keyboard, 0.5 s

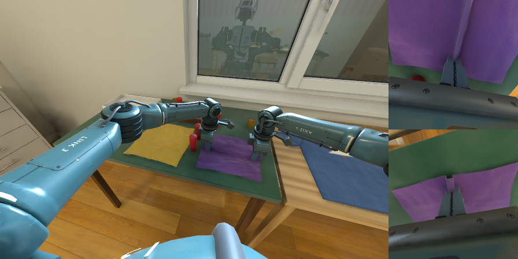R 257 470 398, -1 100 0, -28 0 -96, 2. L 65 470 454, 1 100 -1, -28 0 -96, 2. Base. Camera 484, 0 62 78, 100 0 0

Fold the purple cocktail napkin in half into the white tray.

R> a1 r28 w1 k1 x2 L> a1 r27 s1 z3
